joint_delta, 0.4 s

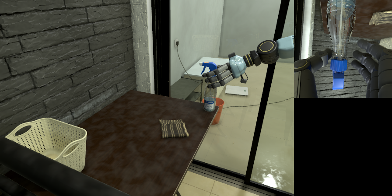R joints 79 87 70 81 -33 15 -146, 869 -466 916, 86 21 -47, -24 97 -1, 50, tips 0 -38 176, 30 42 178, 0 35 178, -30 35 178. Torso joints 546. Camera 632 565 1299, 46 -78 -43, -87 -49 -5

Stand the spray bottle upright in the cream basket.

R510500500508500501497501t500500500i500495500m500500500r500500500
